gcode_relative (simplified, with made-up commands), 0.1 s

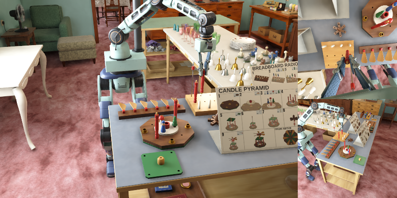R 478 417 244, -1 0 -100, 18 -98 -1, 16. Base. Camera 1815 -101 794, -88 14 -45, 17 99 -2

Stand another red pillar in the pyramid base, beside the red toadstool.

G91 G1 X5.8 Y-22.9 Z-2.3 A0.0 B0.0 C0.0 S8.3
